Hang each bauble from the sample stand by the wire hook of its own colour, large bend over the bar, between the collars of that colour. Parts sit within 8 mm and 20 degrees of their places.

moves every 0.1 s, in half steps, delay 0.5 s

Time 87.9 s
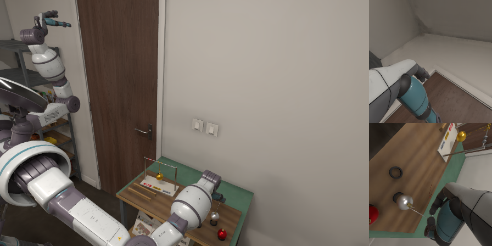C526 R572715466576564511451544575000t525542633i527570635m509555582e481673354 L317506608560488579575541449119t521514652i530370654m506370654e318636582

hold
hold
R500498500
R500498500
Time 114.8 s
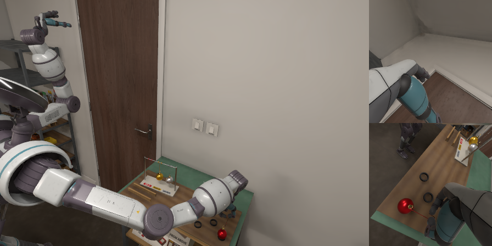C526 R582732451543589482426546549000t524542633i527570635m509555582e492676392 L317506609560488579575541449119t521514652i530370654m506370654e318636582

R494472487523504480500e480424412
R495468489523504480500e486384422
R496468491523504480500e488354436
R494472492522502483500e485356457
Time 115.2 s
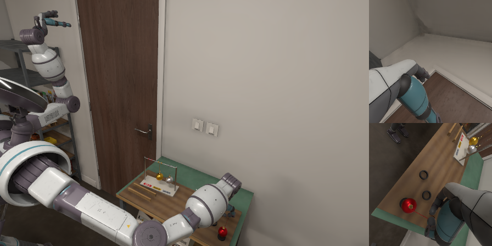C526 R581725448557582494435549558000t524542633i527570635m509555582e488672369 L317506608560488579575541449119t521514652i530370654m506370654e318636582

R494478492520502484500e488372475
R497480492519504485500e488390486
R497486492517504486500
R500488493
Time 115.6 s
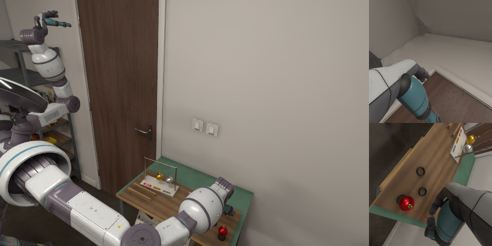C526 R580719446569573504445549567000t524542633i527570635m509555582e484656351 L317506608560488579575541449119t521514652i530370654m506370654e318636582

R501496494
R502500499503498501500
hold
hold
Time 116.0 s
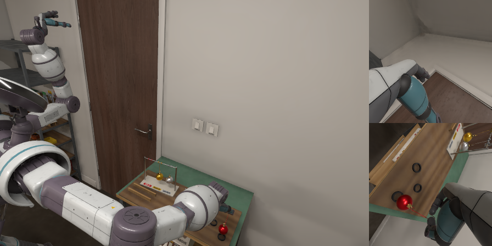C526 R579713445578562511454545576000t524542633i527570635m509555582e481625344 L317506608560488579576541449119t521514652i530370654m506370654e318636582

hold
R480490513
R460480527502502499500
R441470542502504496500
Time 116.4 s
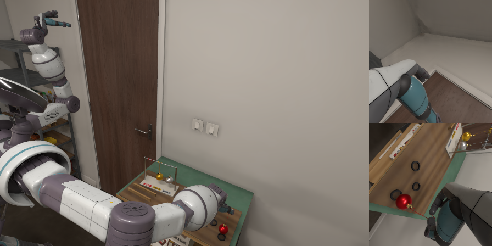C526 R579713445578561512454544577000t524542633i527570635m509555582e481623344 L317506608560488579575541449119t521514652i530370654m506370654e318636582

R428468551502506496500e493420519
R420468556503506498500e494410531
R420472556505506497500e495436525
R415476557505506497500e496498493
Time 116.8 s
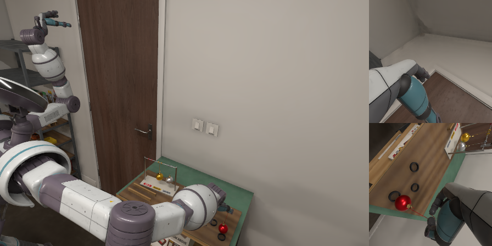C526 R577712446578561513454543577000t524542633i527570635m509555582e481622344 L318506608560488579575541449119t521514652i530370654m506370654e318636582

R414478558508508497500
R415478560508510494500
R415482560510512493500
R411482562509512492500
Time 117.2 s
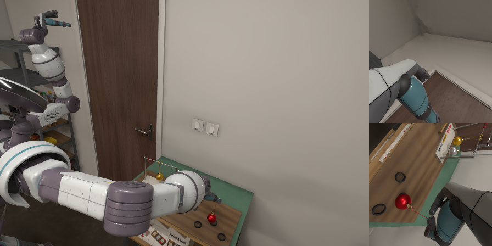C526 R559705458581558510459543580000t524542633i527570635m509555582e479604349 L317506608560488579576541449119t521514652i530370654m506370654e318636582

R410482563511514491500
R412484559511514491500
R414486555511514491500
R419488552511516491500
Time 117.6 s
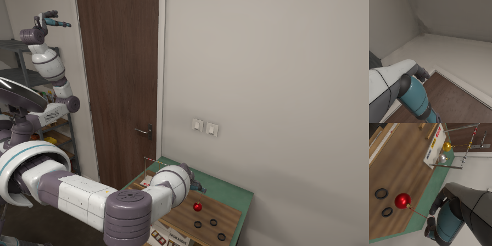C526 R543701468583555508465541584000t524542633i527570635m509555582e479613345 L317506608560488579575541449119t521514652i530370654m506370654e318636582

R420490549511518488500
R416490551511518488500
R411490555511518488500
R408492557513520487500
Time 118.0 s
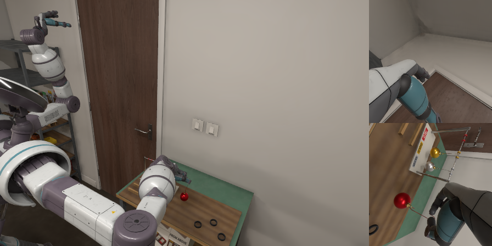C526 R523697482587549503477536591000t524542633i527570635m509555582e483642347 L317506608560488579575541449119t521514652i530370654m506370654e318636582

R406494558513524484500
R404496558513524484500e472626649
R401500557515526483500e465610652
R401504557517526482500e455596651
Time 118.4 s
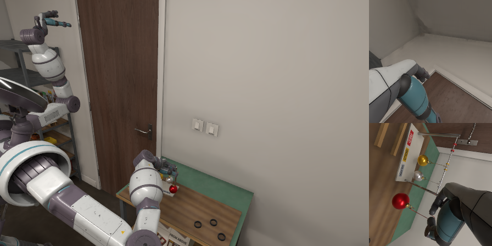C526 R506694492591542496491528596000t524542633i527570635m509555582e483678362 L317506608560488579575541449119t521514652i530370654m506370654e318636582

R401510557517526482500e445586648
R405512556515526483500e441570641
R415516560513524484500e421574626
R431518563510520486500e401582603
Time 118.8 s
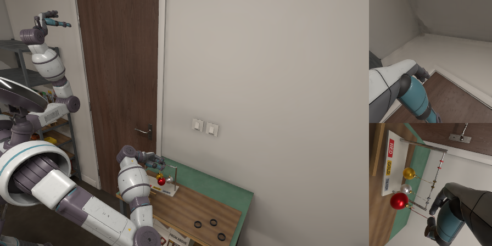C526 R487692502593534484510517598000t524542633i527570635m509555582e478704391 L317506608560488579575541449119t521514652i530370654m506370654e318636582

R461520560504512492500e408570571
R486514548e437544542
R501508526e471520517
Re491506501
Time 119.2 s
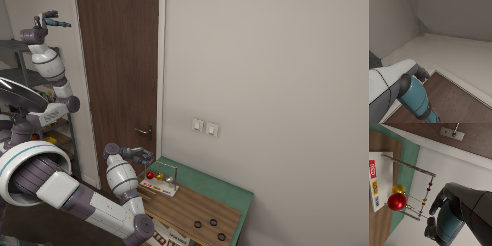C526 R468693513592527471530502596000t524542633i527570635m509555582e465720419 L317506608560488579576541449119t521514652i530370654m506370654e318636582

R503502501499498498500
R500502500
hold
hold
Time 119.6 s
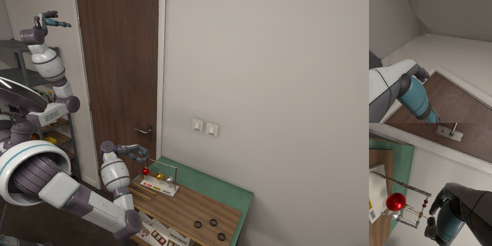C526 R463696523591525466535499594000t524542633i527570635m509555582e450731430 L317506608560488579576541449119t521514652i530370654m506370654e318636582

hold
hold
R510504515e483512507
R517508529e463524513
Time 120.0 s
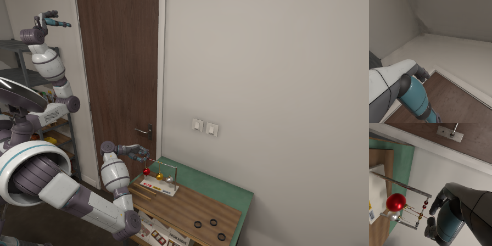C526 R463696523591524467535499594000t524542633i527570635m509555582e450731430 L317506608560488579575541449119t521514652i530370654m506370654e318636582

R517514532e453532512
R512516525t501503498i500498499e454530507
R506518516499498498500e469520497
R503518508
hold
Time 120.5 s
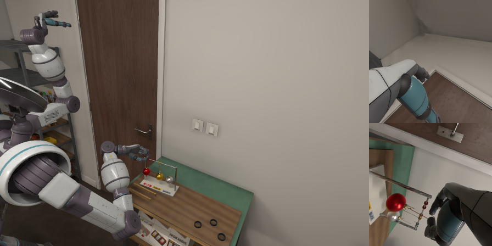C526 R464696524591524467534499594000t524542633i527570635m509555582e449732430 L317506608560488579575541449119t521514652i530370654m506370654e318636582

hold
R500502500
hold
hold
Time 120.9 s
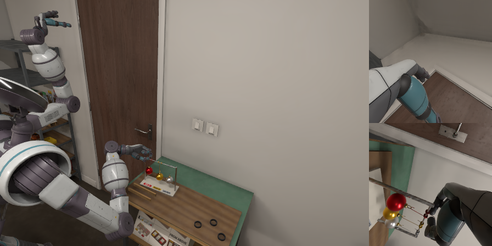C526 R466700530591524467534499594000t524542633i527570635m509555582e440737431 L317506608560488579575541449119t521514652i530370654m506370654e318636582

Rt501501500
Rt500501500i500499500
Rt500499500i500501500
hold
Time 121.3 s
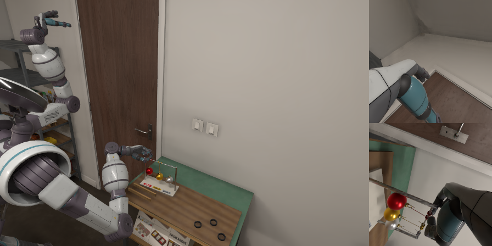C526 R466701530591523467534499594000t524543632i527571636m509555582e440737431 L317506608560488579575541449119t521514652i530370654m506370654e318636582

Rt500498500i500501500
Rt500498500i500501500
Rt500496500i500504500
Rt500493500i499510499m500499504
